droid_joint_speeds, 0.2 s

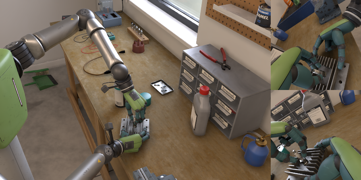R joints 57 20 -86 89 9 -16 128, 539 171 35, -11 91 -40, 99 12 1, 79, tips 15 1 125, 23 95 126, 7 95 126, -10 43 56, -22 42 51. L joints 109 56 -128 110 76 -30 26, 533 212 66, -1 -1 -100, -81 59 0, 16, tips 15 -31 125, 24 -63 126, 6 -63 126, -10 -40 66, -22 -39 59. Camera 682 -644 887, -13 79 -60, 99 16 -1

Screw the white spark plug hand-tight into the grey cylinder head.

[0.00, 0.00, 0.00, 0.00, 0.00, 0.00, 0.00, 0.33, 0.000, 0.000, 0.000, 0.000, 0.000, 0.000, 0.000, 0.000, 0.000, 0.000, 0.000, 0.000, 0.000, 0.000, 0.000, -0.57, 0.08, 0.75, 0.32, -1.42, -1.04, 2.17, 0.83, 0.000, 0.000, 0.000, 0.000, 0.000, 0.000, 0.000, 0.000, 0.000, 0.000, 0.000, 0.000, 0.000, 0.000, 0.000]
